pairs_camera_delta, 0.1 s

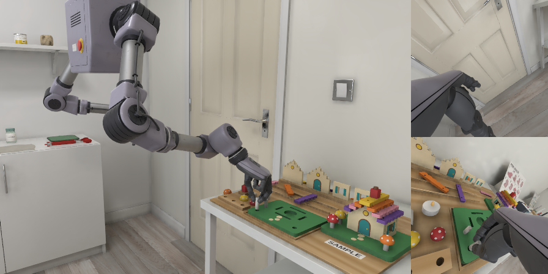R 166 193 999, 1 99 16, 99 1 -16, 3, tips 15 36 124, 21 54 125, 5 54 125, -12 43 56, -28 40 51. L -332 29 1697, -2 98 19, -81 10 -58, 96, tips 15 12 123, 26 -105 124, 5 -106 125, -16 -106 122, -40 -102 103. Base. Camera 1237, 1 -98 -18

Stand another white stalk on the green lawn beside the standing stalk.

R: position x=+0 y=+3 z=+0 rotation rx=-0.2 ry=+0.1 rz=-0.2 grip=-3 thumb thumb_x=+1 thumb_y=+13 thumb_z=-4 index index_x=-1 index_y=-7 index_z=-3 middle middle_x=+0 middle_y=-7 middle_z=-3 ring ring_x=+0 ring_y=+0 ring_z=+0 little little_x=+0 little_y=+0 little_z=+0 | L: position x=+0 y=+0 z=+0 | base forward=+0 left=+0 turn_left=+0.0
